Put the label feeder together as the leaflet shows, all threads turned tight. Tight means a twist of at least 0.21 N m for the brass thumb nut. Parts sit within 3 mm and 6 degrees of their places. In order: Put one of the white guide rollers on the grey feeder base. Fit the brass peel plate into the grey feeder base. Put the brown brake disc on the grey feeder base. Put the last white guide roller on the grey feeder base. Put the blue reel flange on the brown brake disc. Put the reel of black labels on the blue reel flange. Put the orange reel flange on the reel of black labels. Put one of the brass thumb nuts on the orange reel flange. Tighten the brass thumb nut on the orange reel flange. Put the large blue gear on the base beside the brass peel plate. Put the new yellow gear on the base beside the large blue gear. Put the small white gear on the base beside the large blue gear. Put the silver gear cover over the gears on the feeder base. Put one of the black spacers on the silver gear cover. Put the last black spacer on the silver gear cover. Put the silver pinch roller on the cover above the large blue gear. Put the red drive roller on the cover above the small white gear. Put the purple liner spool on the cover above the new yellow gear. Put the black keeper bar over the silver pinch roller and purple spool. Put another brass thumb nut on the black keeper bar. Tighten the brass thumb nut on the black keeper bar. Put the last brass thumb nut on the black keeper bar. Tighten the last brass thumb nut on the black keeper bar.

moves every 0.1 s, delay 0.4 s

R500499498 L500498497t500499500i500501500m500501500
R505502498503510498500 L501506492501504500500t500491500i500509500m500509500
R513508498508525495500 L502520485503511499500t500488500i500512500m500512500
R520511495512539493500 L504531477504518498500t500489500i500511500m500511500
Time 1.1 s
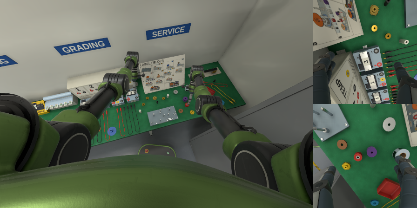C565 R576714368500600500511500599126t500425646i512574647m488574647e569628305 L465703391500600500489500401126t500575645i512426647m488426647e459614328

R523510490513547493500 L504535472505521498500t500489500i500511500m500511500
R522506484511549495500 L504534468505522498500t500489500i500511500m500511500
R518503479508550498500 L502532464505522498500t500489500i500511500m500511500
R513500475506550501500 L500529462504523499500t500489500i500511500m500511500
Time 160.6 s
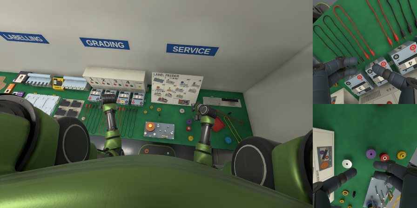C565 R589716324498600501506501400030t500476630i512523631m488523631e557654228 L422711342500600500431500573028t500523629i512478631m488478630e454654245

R561500470499524499500t500501500i500499500m500499500
R560500469499524499500t500498502
R559500467500524499500
R559500464499525499500t500498501
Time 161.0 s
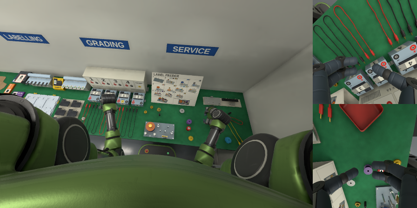C565 R608716317498600501480501402022t500481628i512520630m488520630e554654229 L422711342500600500431500573028t500523629i512478631m488478630e454654245

R558501461499524499500
R557506460499524499500
R555513459499523499500
R551524460499522499500
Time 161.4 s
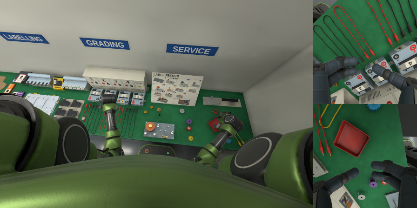C565 R628716305499600501453500412024t500479630i512520630m488520630e554654234 L422711342500600500431500573028t500523629i512478631m488478630e454654245

R546535463499520499500
R536548469499516499500
R527556476500512499500
R516557485500507499500
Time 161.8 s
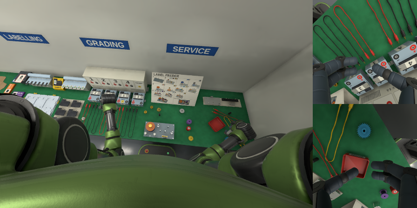C565 R649722290499600501428500431024t500479629i512520630m488520630e559655239 L422711342500600500431500573028t500523629i512478631m488478630e454654245

R508549491
R503532496
R500515498500501499500
hold
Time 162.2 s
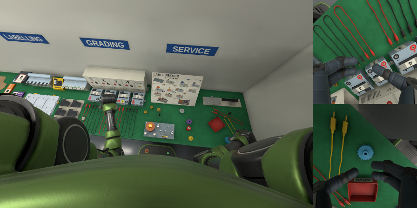C565 R658738282499600501419500441024t500479629i512520630m488520630e568654242 L422711342500600500431500573028t500523629i512478631m488478630e453654245

hold
hold
hold
hold
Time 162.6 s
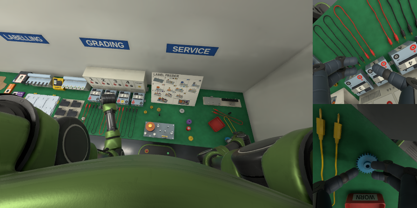C565 R658747281500600500418500442024t500479629i512520630m488520630e571654243 L422711342500600500431500573028t500523629i512478631m488478630e453654245

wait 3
R498501498
R497504497499499500500
R497507497
R499509498
R500509499
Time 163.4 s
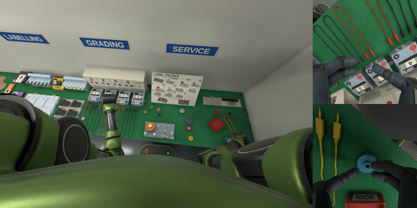C565 R658747281500600500418500442024t500479629i512520630m488520630e571654244 L422711342500600499431500573028t500523629i512478631m488478630e453654245

R500507499
hold
R500501499
hold
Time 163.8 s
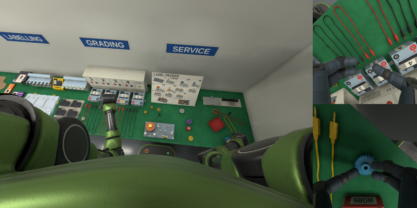C565 R658749281500600499419500442024t500479629i512520630m488520630e572654244 L422711342500600500431500573028t500523629i512478631m488478630e454654245

hold
Rt500503501i500496501m500496501
Rt500504500
Ri500495500m500495500
Rt500504501i500495500m500494500
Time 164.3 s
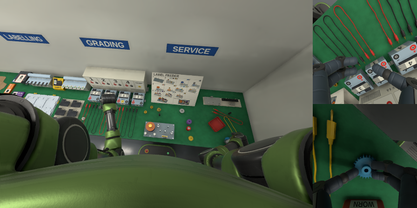C565 R658751281500600500419500442023t500480629i512520630m488520630e573654244 L422711342500600500431500573028t500523629i512478631m488478630e454654245

Rt500504501i500499500m500494500
Rt500504501m500499500
Rt500505500
Rt500501499i500498498m500497498
Rt500502499i500495498m500495498
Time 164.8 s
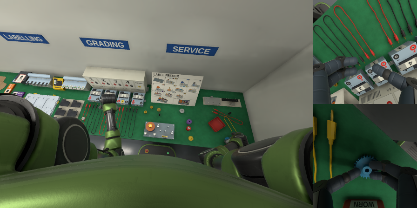C565 R658751281500600500419500442014t500484629i512516631m488515631e572654244 L422711342500600500431500573028t500523629i512478631m488478630e454654245

hold
R499497500t500502499m500495498
R498482500
R496463502500498500500
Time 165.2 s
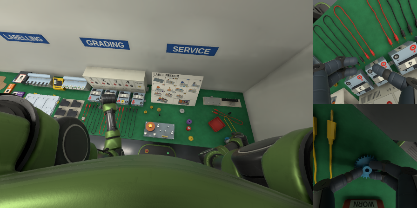C565 R658751281500600500419500442011t500487629i512516631m488515631e573654244 L422711342500600500431500573028t500523629i512478631m488478630e454654245

R490447507500494500500
R481441513500488500500
R470444520500481500500
R461452526501475500500
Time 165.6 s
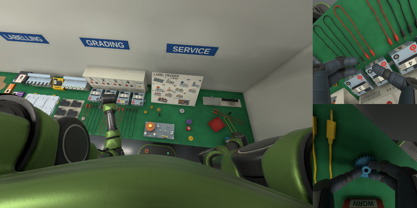C565 R657746281500600500419500441010t500486629i512515631m488513631e569654243 L422711342500600499431500573028t500523629i512478631m488478630e453654245

R452465531501470500500
R446476533501466501500
R442487532500463501500
R440494530500462501500
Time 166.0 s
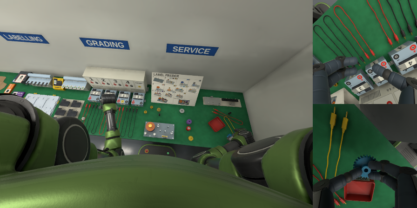C565 R651728286501600499429500429010t500486629i512515631m488513631e560655239 L422711342500600500431500573028t500523629i512478631m488478630e454654245

R439498527500462501500
R439499524501462501500
R439500520501462501500
R439501517501462501500
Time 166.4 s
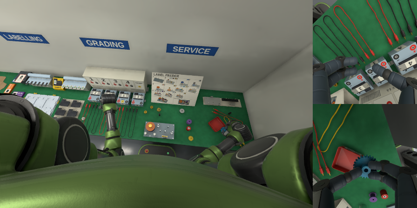C565 R632720298501600499463500407010t500486629i512515631m488513631e553654234 L422711342500600499431500573028t500523629i512478631m488478630e454654245

R438501514501462501500
R438500512501461501500
R437500508500461501500
R437501505500462501500
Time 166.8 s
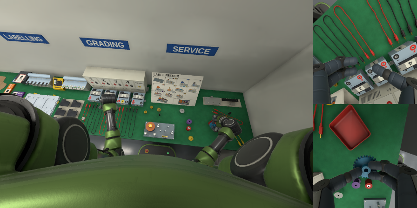C565 R609720307501600499513499401010t500486629i512515631m488513631e551653229 L422711342500600499431500573028t500523629i512478631m488478630e454654245

R436501501500462502500
R436501498500462502500
R435501495500462502500
R435501492500462501500
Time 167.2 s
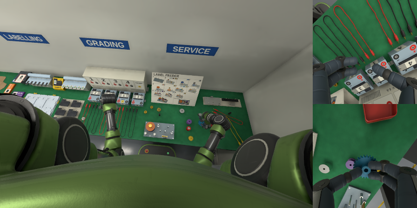C565 R590720311501600500551499414010t500486629i512515631m488513631e552653224 L422711342500600499431500573028t500523629i512478631m488478630e454654245

R435501488500462501500
R435502485500462501500
R435504482500462502500
R435508479500462502500
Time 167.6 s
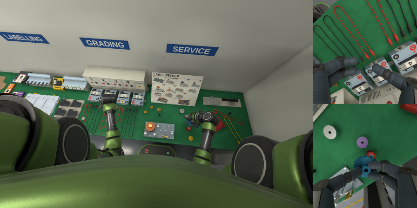C565 R565720310501600500587499450010t500486629i512515631m488513631e556652220 L422711342500600499431500573028t500523629i512478631m488478630e454654245

R437516477500464501500
R441524477500467501500
R455532481499475501500t500503498i500497499m500497499
R470535486499483502500
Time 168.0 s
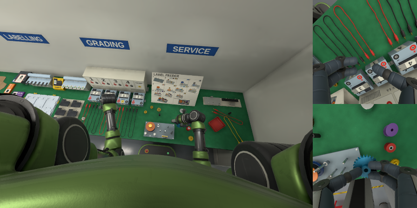C565 R543721305501600500600499494010t500486629i512515631m488513631e563652219 L422711342500600500431500573028t500523629i512478631m488478630e454654245

R485526492
R494514496500496501500
hold
R500500499
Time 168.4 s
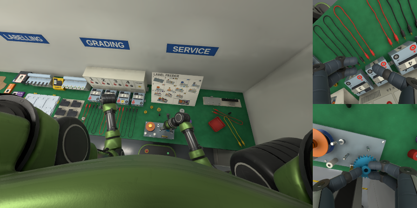C565 R527729299501600500597499525010t500486629i512515631m488513631e567653224 L422711342500600500431500573028t500523629i512478631m488478630e454654245

hold
hold
R500501499
R500503499
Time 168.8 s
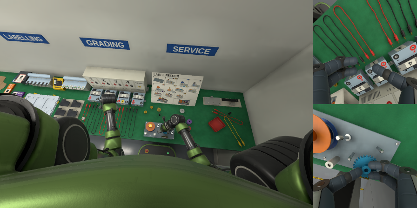C565 R524734298500600500595500530010t500487629i512515631m488513631e567653225 L422711342500600500431500573028t500523629i512478631m488478630e454654245

R500504499501500500500
R500505499
R500506499
R500506499
R500506500
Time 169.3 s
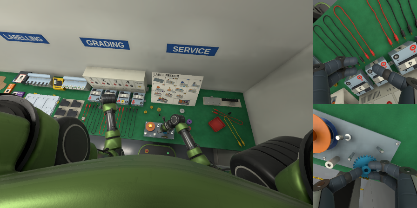C565 R524735298500600500595500530010t500487629i512515631m488513631e567653225 L422711342500600500431500573028t500523629i512478631m488478630e454654245

R500507499
R500507499
R500507499
R500507499
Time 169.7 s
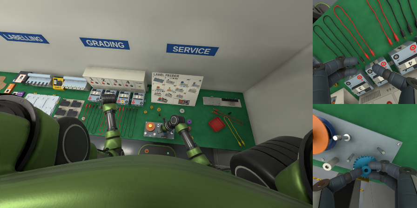C565 R524737298500600500595500530010t500487629i512515631m488513631e567653226 L422711342500600500431500573028t500523629i512478631m488478630e454654245

R500507499
R500506499
R500506499
R500507499
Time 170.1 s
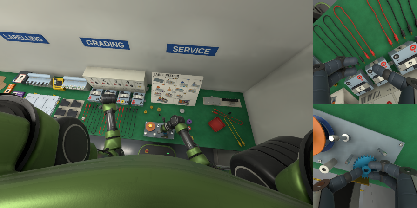C565 R524740298500600500595500530010t500487629i512515631m488513631e567654226 L422711342500600500431500573028t500523629i512478631m488478630e454654245

R500507499
R500507499
R500506499
R500506499
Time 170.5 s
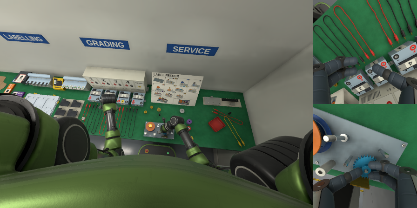C565 R524742298500600500595500530010t500487629i512515631m488513631e566654227 L422711342500600500431500573028t500523629i512478631m488478630e454654245

R500506499
R500507499
R500507499
R500507499
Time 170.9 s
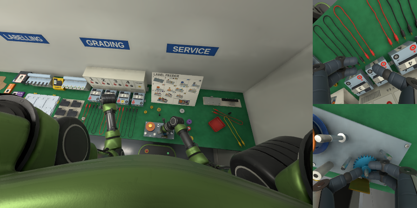C565 R524745298500600500595500530010t500487629i512515631m488513631e566654228 L422711342500600500431500573028t500523629i512478631m488478630e454654245

R500505499
hold
hold
R500500499
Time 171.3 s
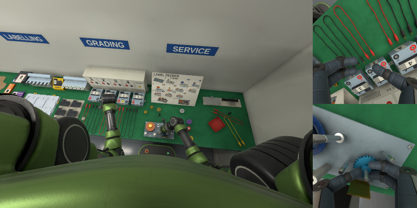C565 R524747298500600500595500530010t500487629i512515631m488513631e566654229 L422711342500600500431500573028t500523629i512478631m488478630e454654245

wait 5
R500499499t500501500i500498499m500498499
R500498499t500501500i500499500m500499500
R500497499t500499500i500501500m500501500
R500493499t500497500i500503500m500503500
R500480499t500496500i500505500m500504500
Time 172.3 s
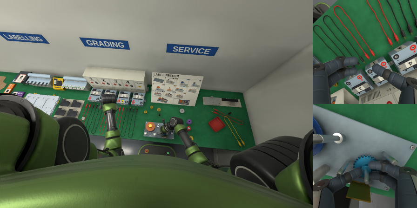C565 R524748298500600500595500530010t500486629i512515631m488513631e566654230 L422711342500600500431500573028t500523629i512478631m488478630e454654245

R502464500t500494500i500506500m500507500
R512454503i500503499m500506499
R525453507m500504499
R542463510500499500500m500501499
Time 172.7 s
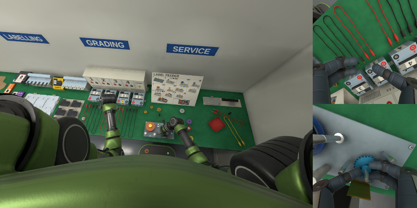C565 R524745298500600500595500530015t500484629i512517631m488515632e566654228 L422711342500600499431500573028t500523629i512478631m488478630e454654245

R554475511
R562487506499498500500
R565495500
R565500490499498499500
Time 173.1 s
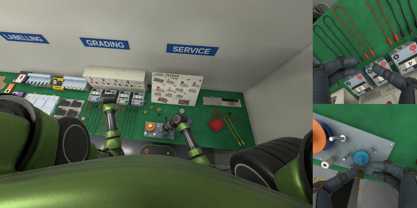C565 R534729301499600501595500530024t500479629i512520631m488520631e566653223 L422711342500600500431500573028t500523629i512478631m488478630e454654246

R563505482500498499500
R559511474500498499500
R555518469500498499500
R547528466
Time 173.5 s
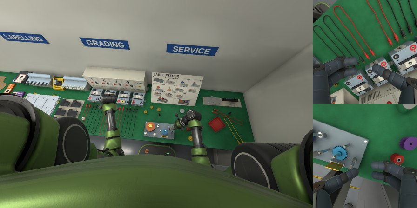C565 R553727301498600500595501532024t500479629i512520631m488520631e560653223 L422711342500600499431500573028t500523629i512478631m488478630e454654245

R538538467
R526542475499499499500
R515540484
R507527492
